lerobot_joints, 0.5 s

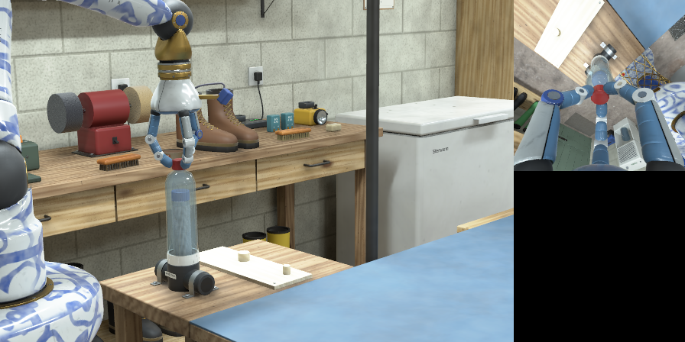R joints -71 28 -73 104 29 69 155, 463 104 241, 1 0 -100, -97 -23 -1, 21, tips 0 -18 145, 19 5 145, -13 12 144. Torso joints 575. Base. Camera -404 -1121 515, 64 74 -19, 76 -66 -2
{"j1.pos": -70.5, "j2.pos": 28.3, "j3.pos": -72.9, "j4.pos": 104.2, "j5.pos": 28.9, "j6.pos": 68.9, "j7.pos": 155.4, "grip.pos": 15, "thumb_x.pos": 0.0, "thumb_y.pos": -17.9, "thumb_z.pos": 145.0, "index_x.pos": 18.7, "index_y.pos": 4.8, "index_z.pos": 144.8, "middle_x.pos": -13.0, "middle_y.pos": 12.1, "middle_z.pos": 144.4, "t1.pos": 575.0, "forward.pos": 0.0, "left.pos": 0.0, "turn_left.pos": 0.0}

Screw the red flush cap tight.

{"j1.pos": -70.6, "j2.pos": 27.8, "j3.pos": -73.1, "j4.pos": 103.8, "j5.pos": 28.4, "j6.pos": 69.5, "j7.pos": 155.1, "grip.pos": 21, "thumb_x.pos": 0.0, "thumb_y.pos": -25.1, "thumb_z.pos": 145.1, "index_x.pos": 24.0, "index_y.pos": 9.4, "index_z.pos": 145.5, "middle_x.pos": -19.2, "middle_y.pos": 15.2, "middle_z.pos": 144.9, "t1.pos": 575.0, "forward.pos": 0.1, "left.pos": 0.1, "turn_left.pos": 0.0}
